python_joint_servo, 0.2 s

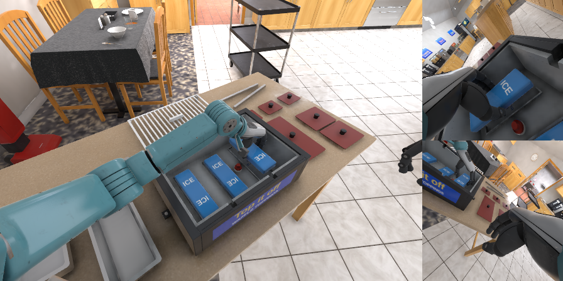R joints 43 58 -20 100 75 -76 -14, 518 -348 184, 2 1 -100, 82 58 2, 20, tips 15 29 124, 24 64 125, 6 64 125. L joints 53 9 -46 75 36 -61 2, 596 13 65, 7 -6 -100, -77 63 -9, 49, tips 15 -15 124, 21 -79 125, 4 -79 125. Torso joints 316. Base. Head 16 46. Camera 143 22 561, 67 19 -72, 27 -96 0
right.servo_j([0.746, 1.004, -0.351, 1.745, 1.308, -1.322, -0.239])
right.gripper.move(0.020)
right.move_thumb(0.015, 0.029, 0.124)
right.move_index(0.024, 0.064, 0.125)
right.move_middle(0.006, 0.064, 0.125)
left.servo_j([0.916, 0.164, -0.795, 1.317, 0.623, -1.072, 0.043])
left.gripper.move(0.049)
left.move_thumb(0.015, -0.015, 0.124)
left.move_index(0.021, -0.079, 0.125)
left.move_middle(0.004, -0.079, 0.125)
torso.move(0.316)
base.move(0.000, 0.000, 0.000)
head.move(0.278, 0.803)

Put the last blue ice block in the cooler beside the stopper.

right.gripper.move(0.021)
right.move_middle(0.006, 0.063, 0.125)
left.servo_j([0.916, 0.159, -0.798, 1.306, 0.619, -1.067, 0.041])
left.gripper.move(0.034)
left.move_thumb(0.018, -0.049, 0.115)
left.move_index(0.020, -0.056, 0.120)
left.move_middle(0.004, -0.067, 0.122)
